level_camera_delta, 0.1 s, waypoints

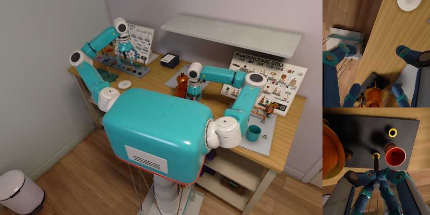R 130 805 864, 0 100 0, -5 0 -100, 4, tips 0 -9 123, 9 0 123, 0 9 123, -9 0 123. L -250 621 1063, 0 100 0, -51 0 86, 80, tips 0 47 123, 47 0 123, 0 -46 123, -47 0 123. Base. Camera 1798, -5 70 71, 100 8 0

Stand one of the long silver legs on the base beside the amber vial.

R500500500501500501496t500500500i500500500m500500500r500500500 L500500500500500499501t500500500i500500500m500500500r500500500 B500500500
